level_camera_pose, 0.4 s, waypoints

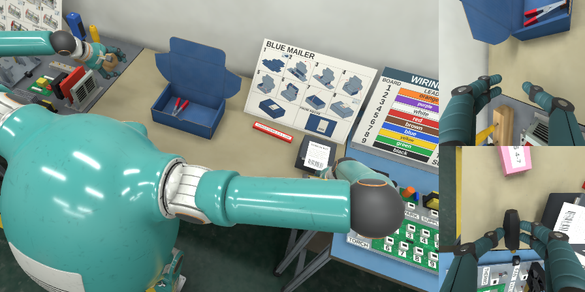R 373 869 474, 4 96 28, 10 -28 96, 23, tips 0 -20 145, 12 20 146, -12 19 147. L -334 748 908, 46 74 49, -28 64 -71, 34, tips 0 26 145, 12 -25 147, -12 -25 146. Base. Camera 1734, 4 80 59, 100 -5 0
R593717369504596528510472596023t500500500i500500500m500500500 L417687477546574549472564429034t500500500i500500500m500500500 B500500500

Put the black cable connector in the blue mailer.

R584701374500597524487476596008t500517493i500487496m500487496 L416687477546574549472565429034
